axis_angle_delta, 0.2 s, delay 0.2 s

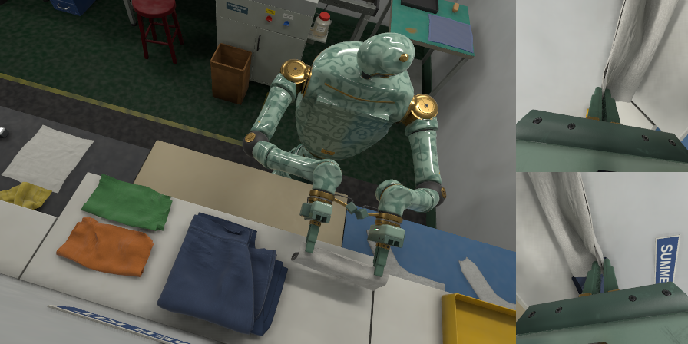R 682 -74 446, 96 0 -29, 29 0 96, 7. L 690 116 444, 95 -1 -30, -30 1 -95, 3. Base. Camera 897 -239 1198, -46 -3 -89, -26 96 10

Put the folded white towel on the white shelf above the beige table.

right position: 3.6 0.0 -1.0; rotation: -0.02 -1.00 -0.03 2.2; gripper: 0.6
left position: 3.6 0.0 -1.1; rotation: -0.08 -1.00 0.01 2.4; gripper: 0.0
base: 0.0 0.0 0.0
